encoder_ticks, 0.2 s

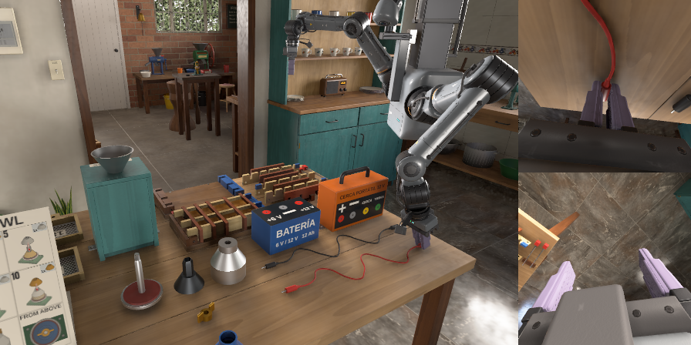R joints 145 1 140 66 80 69 -135, 540 -377 415, 0 0 -100, 0 -100 0, 94. L joints 12 120 -66 120 -51 20 -50, 91 541 17, -34 -21 -92, 53 -85 0, 12. Torso joints 452. Base. Camera 507 1533 638, 9 -92 -38, -99 -11 1
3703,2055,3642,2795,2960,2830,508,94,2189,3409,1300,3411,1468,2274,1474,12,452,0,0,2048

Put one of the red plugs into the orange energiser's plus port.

3703,2055,3641,2795,2960,2829,508,94,2191,3415,1302,3414,1465,2278,1474,0,452,0,0,2048
